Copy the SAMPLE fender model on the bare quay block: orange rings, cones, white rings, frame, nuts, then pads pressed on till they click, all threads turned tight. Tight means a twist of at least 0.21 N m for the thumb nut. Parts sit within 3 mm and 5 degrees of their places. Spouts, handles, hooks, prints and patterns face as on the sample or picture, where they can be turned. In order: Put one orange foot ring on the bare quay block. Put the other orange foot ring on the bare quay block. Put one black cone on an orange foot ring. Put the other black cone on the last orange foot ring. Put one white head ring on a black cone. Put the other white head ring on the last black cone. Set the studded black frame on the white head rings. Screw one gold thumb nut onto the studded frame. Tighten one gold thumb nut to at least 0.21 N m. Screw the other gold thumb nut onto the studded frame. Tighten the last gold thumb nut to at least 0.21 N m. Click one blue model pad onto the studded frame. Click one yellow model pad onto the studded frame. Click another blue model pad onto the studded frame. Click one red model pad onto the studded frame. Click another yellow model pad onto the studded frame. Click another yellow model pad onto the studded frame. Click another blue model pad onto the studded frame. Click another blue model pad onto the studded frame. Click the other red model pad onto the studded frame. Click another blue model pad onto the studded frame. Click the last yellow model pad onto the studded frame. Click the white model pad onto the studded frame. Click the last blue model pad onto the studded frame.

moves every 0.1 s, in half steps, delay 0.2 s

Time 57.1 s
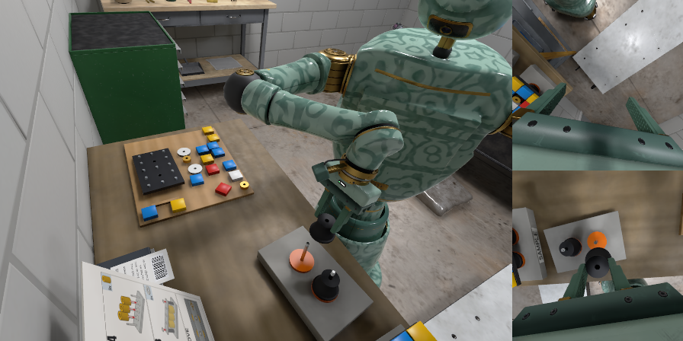C541 R544617341483598488444500583039e497568392 L652595287500600500592500460110e707566327

R474510485
R489514495
R498516500
R502518500
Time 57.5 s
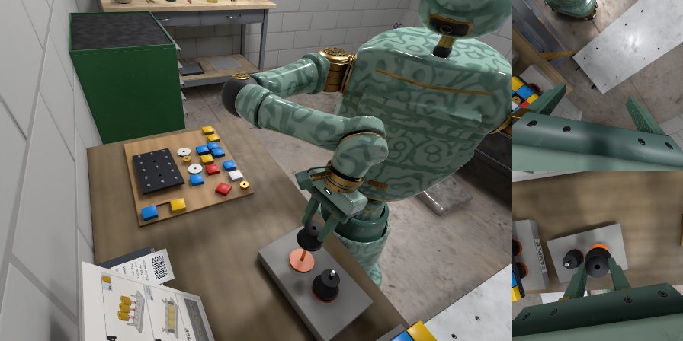C541 R537619337483598489444500583039e496572394 L652595287500600500592500460110e707566327

R502520500
R500518502
R500510502
R500508502
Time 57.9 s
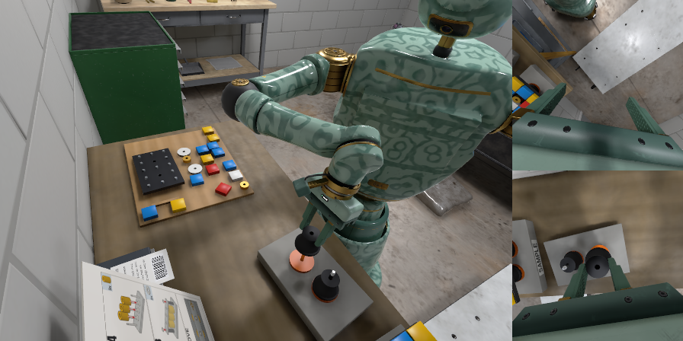C541 R537623337482598488444500583039e496575394 L652595287500600499592500460110e707566327

hold
hold
R498506500
R496504498
R500502502
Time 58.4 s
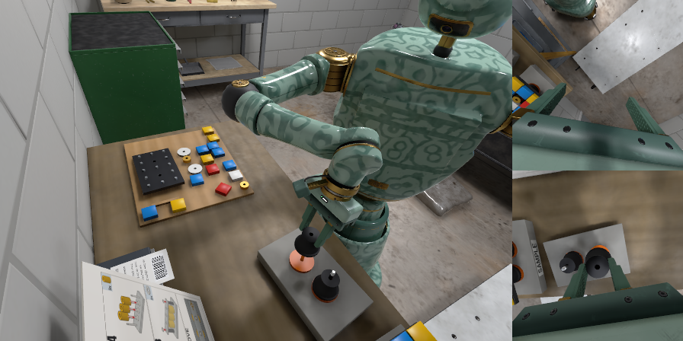C541 R537623337482598488444500583039e496575394 L652595287500600499592500460110e707566327

R504502504
R504502502
R504502498
R498500500
